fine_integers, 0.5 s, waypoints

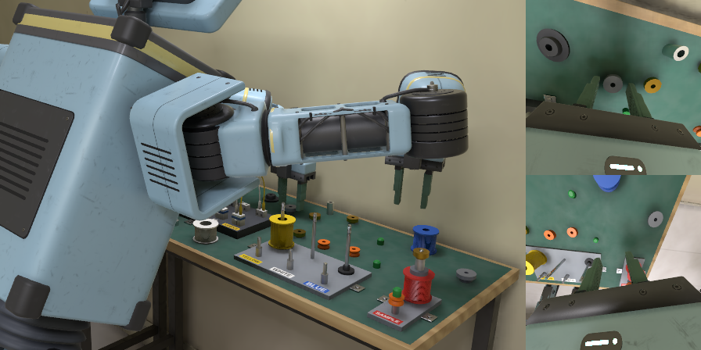R 537 -338 163, 0 0 -100, 35 -94 0, 42. L 627 50 28, 0 0 -100, 0 -100 0, 48. Base. Camera -593 -968 605, 70 64 -30, 68 -73 3
53745,-33754,16326,-30883,-5655,-21,4189,62696,5038,2844,-31372,-14,11,4816,0,0,0

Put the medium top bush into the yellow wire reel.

53732,-33756,16339,-30883,-5654,-25,4189,62692,5068,2419,-31371,-6,-1,816,-22,-9,1
